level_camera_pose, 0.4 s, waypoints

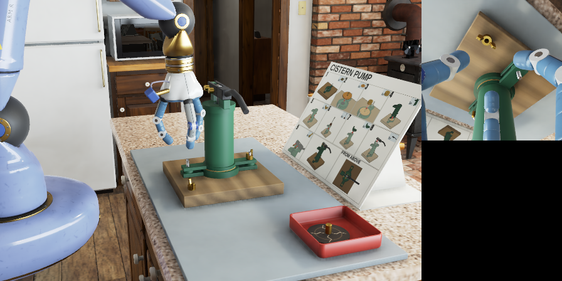R -62 306 994, 3 100 1, -38 0 92, 52, tips 0 -34 147, 29 17 147, -29 17 146. Base. Camera 1377, 0 30 95, 100 2 0
R484576498503600501462500592052t500500500i500500500m500500500 B500500500

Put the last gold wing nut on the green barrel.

R487596499500600500424500565052
